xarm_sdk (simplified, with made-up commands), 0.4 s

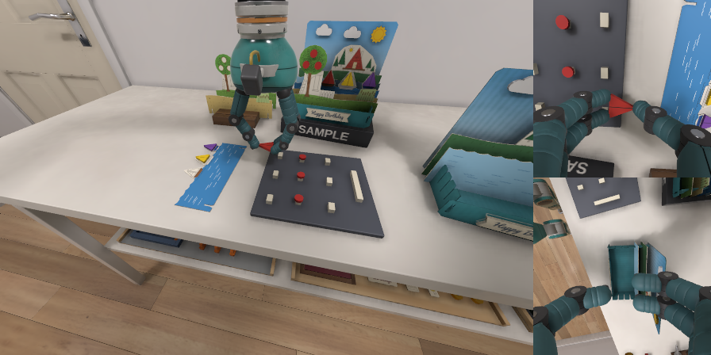R 440 -216 274, 0 0 -100, 98 -20 0, 19, tips 0 -19 129, 12 17 130, -12 17 131. L 457 71 63, 0 -2 -100, 1 100 -2, 22, tips 0 20 145, 12 -19 147, -12 -20 146. Base. Head 11 43. Camera 189 16 230, 72 14 -68, 19 -98 0
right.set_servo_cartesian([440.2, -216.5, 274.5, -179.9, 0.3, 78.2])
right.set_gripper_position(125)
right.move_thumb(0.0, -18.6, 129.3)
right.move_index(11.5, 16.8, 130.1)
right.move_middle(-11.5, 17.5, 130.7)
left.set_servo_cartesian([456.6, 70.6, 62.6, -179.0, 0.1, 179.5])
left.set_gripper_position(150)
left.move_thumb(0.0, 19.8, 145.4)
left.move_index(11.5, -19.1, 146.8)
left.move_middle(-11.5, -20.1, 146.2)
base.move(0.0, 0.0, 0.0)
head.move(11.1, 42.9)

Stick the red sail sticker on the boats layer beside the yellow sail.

right.set_servo_cartesian([440.3, -216.3, 274.7, -179.9, 0.3, 78.2])
right.set_gripper_position(124)
right.move_thumb(0.0, -18.8, 129.4)
right.move_index(11.5, 16.9, 130.1)
right.move_middle(-11.5, 17.7, 130.8)
left.set_servo_cartesian([433.7, 156.6, 55.1, -179.3, -0.1, 179.3])
left.set_gripper_position(49)
left.move_thumb(0.0, 13.4, 143.4)
left.move_index(11.5, -12.4, 144.9)
left.move_middle(-11.5, -16.2, 144.8)
